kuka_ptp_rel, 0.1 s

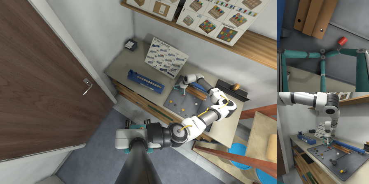R joints 73 70 -99 79 -92 63 53, 483 -472 -17, 0 0 -100, -73 68 0, 20, tips 0 -16 167, 14 9 167, -14 8 167. Torso joints 404. Base. Camera 43 -13 1103, 36 0 -93, -3 -100 -1

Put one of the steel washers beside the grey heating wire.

GRIP(14.5)
SET_thumb({thumb_x 0.0, thumb_y 2.5, thumb_z -0.1})
SET_index({index_x -2.0, index_y -1.5, index_z 0.0})
SET_middle({middle_x 2.0, middle_y -1.5, middle_z 0.0})
